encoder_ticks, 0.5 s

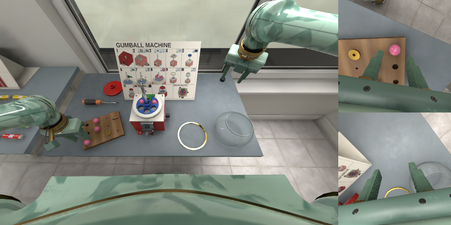R joints 106 51 -95 109 115 -107 -59, 518 -264 228, 18 -11 -98, -50 -87 0, 54. L joints 96 87 -116 128 98 -83 76, 313 384 72, -8 0 -100, -14 99 1, 44. Torso joints 278. Base. Head 0 60. Camera 158 0 556, 50 0 -86, -1 -100 0
3255,2632,967,3284,3361,830,1381,54,3141,3035,730,3505,3162,1102,2914,44,278,0,0,2048,2043,2727

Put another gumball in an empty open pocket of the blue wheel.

3255,2631,967,3283,3361,830,1381,54,3126,3026,723,3493,3139,1129,2904,44,278,0,0,2048,2043,2727
